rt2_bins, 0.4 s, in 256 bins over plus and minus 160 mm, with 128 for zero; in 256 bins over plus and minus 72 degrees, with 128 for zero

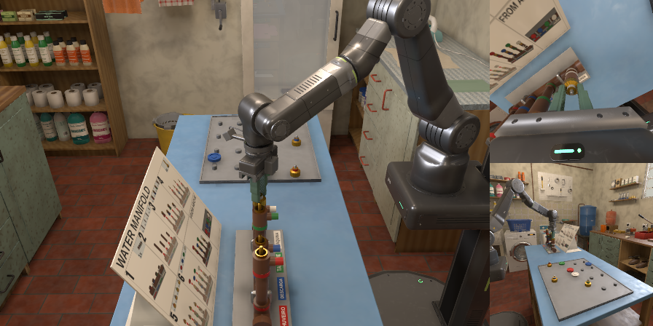R 594 203 163, 0 0 -100, -50 -87 0, 23. Base. Camera 602 1077 791, 2 -85 -52, -100 -1 -3

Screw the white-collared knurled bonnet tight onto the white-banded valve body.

0 129 128 133 128 128 95 203 128 128 128
